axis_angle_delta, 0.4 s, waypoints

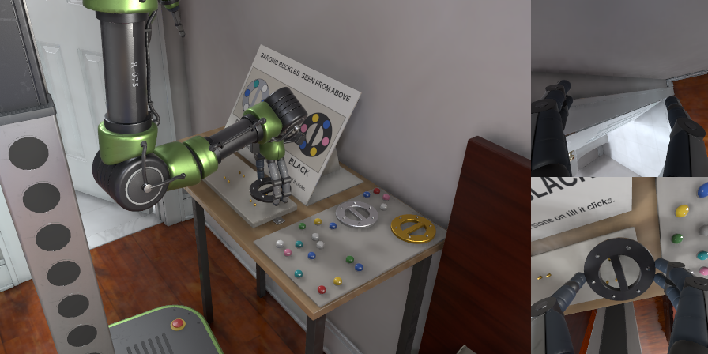R 366 -87 70, 0 -1 -100, -5 -100 1, 95, tips 0 -56 145, 12 56 147, -12 56 147. L 452 762 259, 41 63 -66, -16 -66 -73, 126, tips 0 75 145, 12 -74 147, -12 -74 147. Base. Camera -102 -991 749, 38 75 -54, 89 -45 -1

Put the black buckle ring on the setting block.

right position: -0.7 2.7 -1.3; rotation: 0.47 -0.02 0.88 0.7; gripper: 8.1; thumb: 0.0 0.6 0.1; index: 0.0 -0.6 0.1; middle: 0.0 -0.5 0.0
left position: 0.0 -0.1 0.1; rotation: 1.00 0.07 -0.04 0.3
base: 0.0 0.0 0.0
